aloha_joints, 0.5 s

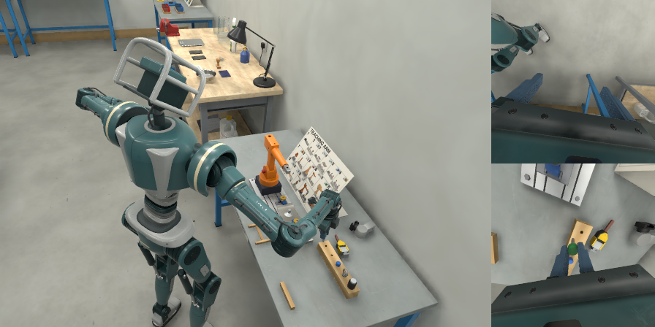R joints -22 70 13 96 66 -77 95, 344 -549 901, 9 -6 -99, 99 -6 9, 18. L joints 70 85 -97 129 72 -71 2, 300 344 930, 0 0 -100, 71 70 0, 110. Torso joints 483. Base. Camera -594 -762 1956, 65 43 -62, 58 -81 5
[1.230, 1.487, -1.684, 2.248, 1.251, -1.236, 0.027, 1.00, -0.392, 1.218, 0.234, 1.670, 1.160, -1.344, 1.656, 0.16, 0.483, 0.000, 0.000, 0.000]

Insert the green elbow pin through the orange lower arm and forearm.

[1.232, 1.489, -1.683, 2.249, 1.254, -1.239, 0.026, 1.00, -0.548, 1.044, 0.266, 2.254, 0.595, -1.389, 2.205, 0.01, 0.483, 0.000, 0.000, 0.000]
